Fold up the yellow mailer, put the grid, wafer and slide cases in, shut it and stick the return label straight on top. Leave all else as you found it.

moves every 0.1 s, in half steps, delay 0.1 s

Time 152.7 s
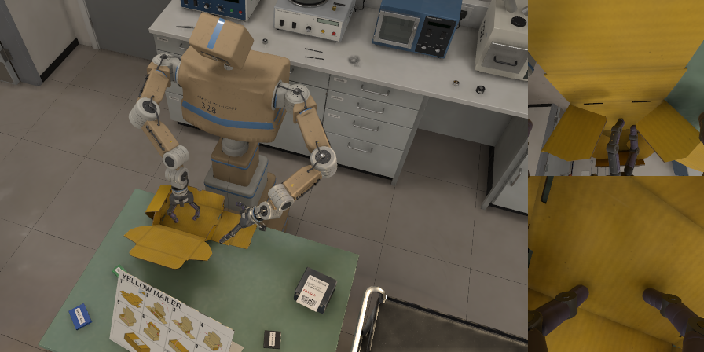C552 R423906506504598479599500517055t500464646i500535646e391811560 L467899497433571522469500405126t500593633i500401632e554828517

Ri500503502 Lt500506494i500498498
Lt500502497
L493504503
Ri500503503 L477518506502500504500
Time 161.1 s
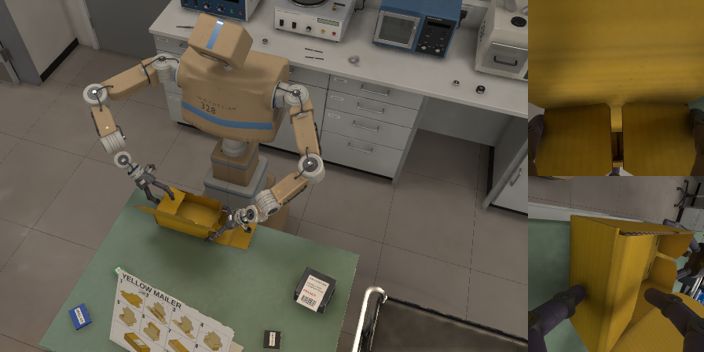C552 R404893519563570466571431489060t500461646i500537646e339823593 L452906501429566524468500405126t500580643i500423644e545836517

R512504493512506537500e542458444
R511506491512506537500t500503499e552460441
R511506491511506534500e558462443
R507504493507504522500t500503500e537480462
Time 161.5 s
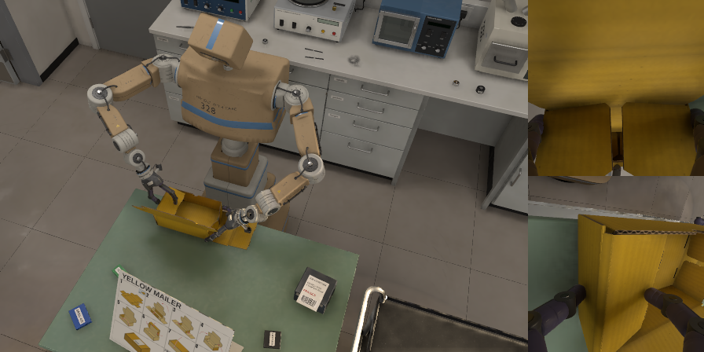C552 R405895517539587471587454479059t500461646i500538646e349813580 L453906501428566523469500405126t500580643i500423644e545836517

Rt500504500
Ri500496500
Rt500506499i500490499
R502498501499500502500 Lt500478507i500538508
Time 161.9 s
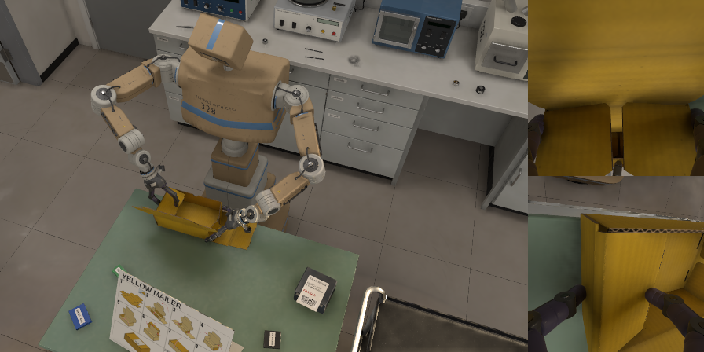C552 R405895516536589472588458478058t500462646i500537646e351812578 L453906501428566523469500405126t500580643i500423644e545836517

R503502507502502508500 Lt500493503i500512505
R503504509504502515500t500508499i500494499 Lt500501499i500499499
R503506509508504520500t500509500i500495500 Lt500503498i500497498
R501508506509504523500
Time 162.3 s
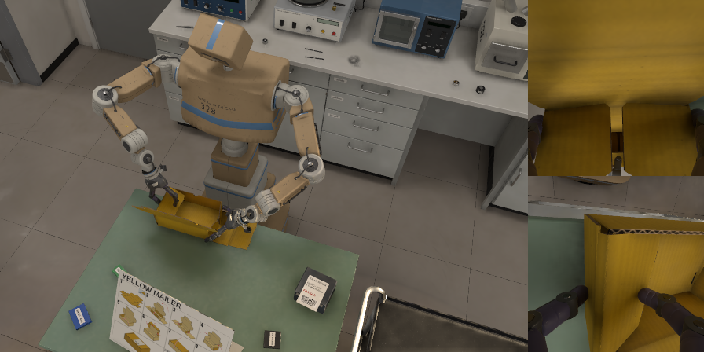C552 R405896517529592473590465476047t500466645i500530646e353811577 L452906501429566524469500405126t500582642i500420643e545836517

R501508503507504522500t500507500i500494500
R498508503507504519500t500507499i500492499
R496506502504504515500t500508498i500490498 Lt500498501i500503502
R495506504503502514500t500509498i500489498 Lt500492504i500504502
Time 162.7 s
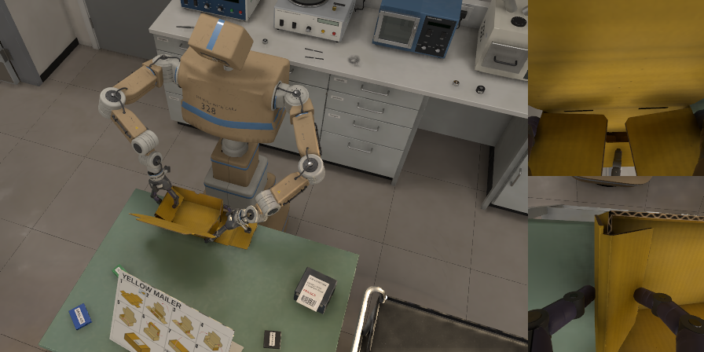C552 R405898517514596477594480472034t500473645i500524645e362808570 L453906501429566524468500405126t500585640i500417641e545836517

R495506504502502511500t500509498i500489497 Lt500487506i500513505
R495506504503502507500t500509498i500489497 Lt500481508i500524508
R494506506502502504500t500509498i500487496 Lt500479508i500531509
R491506506t500509498i500485496 Lt500479508i500531509
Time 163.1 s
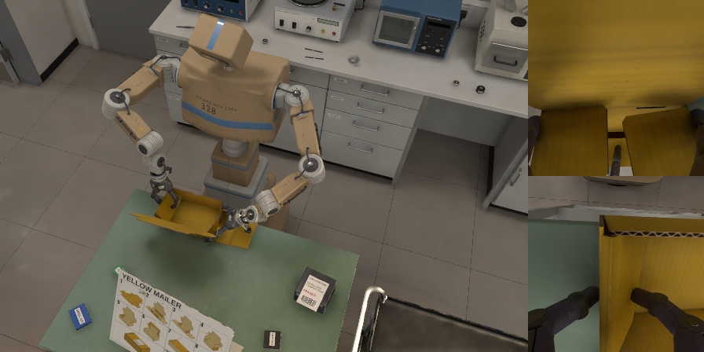C552 R404899518508597479594486471027t500478644i500522645e365808569 L453906501428566523469500405126t500581642i500420642e545836517

R491506506t500509498i500484496 Lt500479507
R489508505t500509498i500482495
R488510507t500509498i500480494 Lt500481507i500527508
R488510507502500501500t500509497i500478492 Lt500483506i500524508
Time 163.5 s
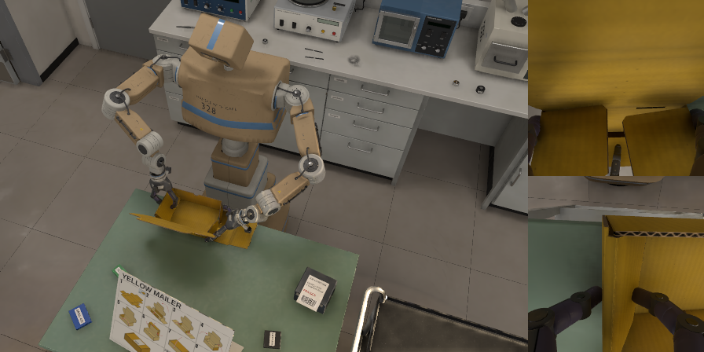C552 R403899518508597478594485471025t500481644i500523645e364808569 L453906501428566523469500405126t500581642i500420642e545836517

R488510507t500509497i500476492 Lt500485506i500522507
R488510507t500509497i500475491 Lt500487505i500519507
R488510507t500510497i500474490 Lt500489504i500517506
Rt500510496i500472489 Lt500490504i500515506
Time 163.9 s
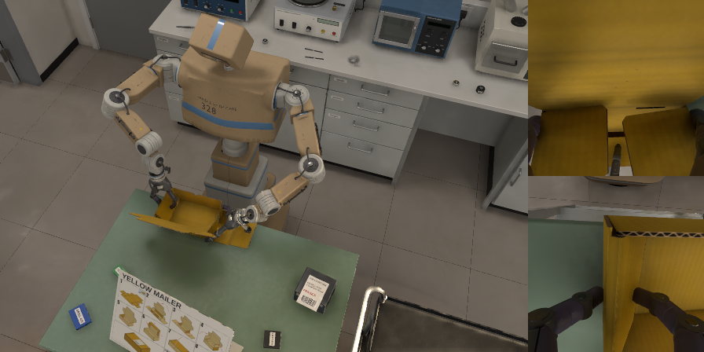C552 R403899518509597479595485471025t500482644i500523645e364808569 L452906501428566523469500405126t500581642i500419642e544836517

Lt500491504i500513505
Rt500512496i500470488
Ri500469487 Lt500492504i500512505
Rt500513495i500468486
Lt500492503i500511504
R491508506t500514494i500467485 Lt500493503i500510504
R491506506t500512495i500469487 Lt500494503i500509504
Rt500509497i500474490 Lt500493503i500511504
Rt500507498i500477492 Li500512505
Rt500506499i500479493 Li500511504
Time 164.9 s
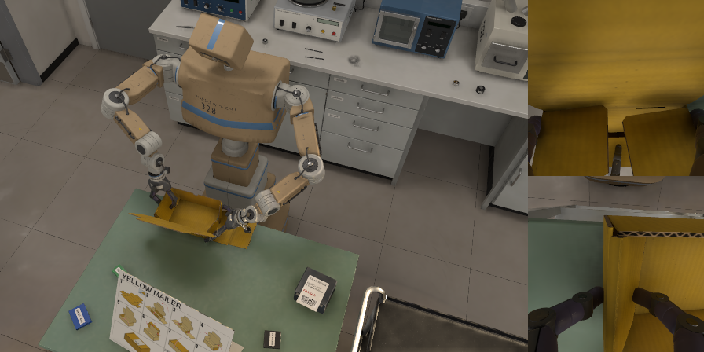C552 R402899518508597479595485471025t500482644i500523645e363808569 L452906501429566524469500405126t500582642i500419642e544836516

Rt500505499i500480494
Rt500508498i500475491
R493508507t500519491i500461480 Li500512505
R493510507t500522490i500458477 Lt500492504i500514505
R493512507t500523489i500456475 Lt500491504
R493512507t500523489i500455474
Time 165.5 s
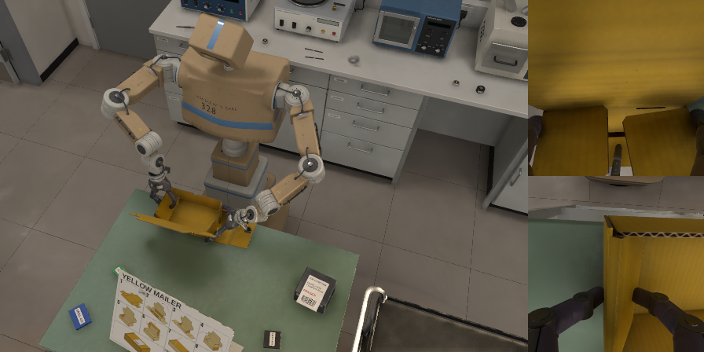C552 R402900518508597479595486471023t500483644i500522645e363808569 L452907501429566524469500405126t500582642i500420642e544836516

R494514506t500524489i500454473 Lt500492504i500512505
Rt500524488i500453472 Lt500493503i500511504
R494516506t500526486i500454473
Lt500494503i500509504
Rt500527485i500453471 Lt500495502
hold
